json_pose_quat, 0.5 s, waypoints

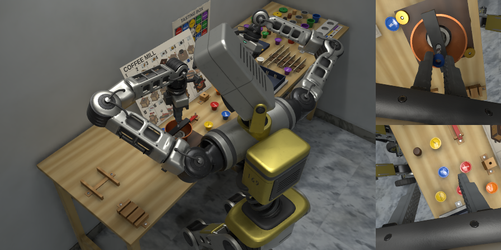R 380 -252 265, 0 45 -89, 100 0 0, 57. L 324 84 223, 0 0 -100, -96 28 0, 17. Base. Camera -487 640 1140, 57 -43 -70, -60 -80 0
{"right": {"position": [0.380, -0.252, 0.265], "rotation": [0.164, -0.690, -0.686, -0.163], "gripper": 0.057}, "left": {"position": [0.324, 0.084, 0.223], "rotation": [0.001, 0.601, -0.799, 0.000], "gripper": 0.017}, "base": [0.000, 0.000, 0.000]}

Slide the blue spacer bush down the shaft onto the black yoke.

{"right": {"position": [0.380, -0.251, 0.265]}, "left": {"position": [0.323, 0.081, 0.208], "rotation": [-0.001, 0.601, -0.799, 0.004], "gripper": 0.014}}
